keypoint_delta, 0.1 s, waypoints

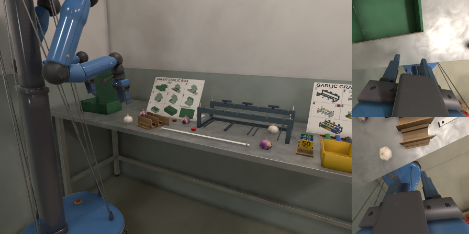R -273 269 1255, 15 98 15, 71 0 -70, 51. L -545 268 1521, 14 98 15, 71 0 -70, 50. Base. Camera 435, 0 27 96, 100 -1 0

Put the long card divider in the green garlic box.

R501500501498500500498500500 L597520488482500472537499492 B500500500
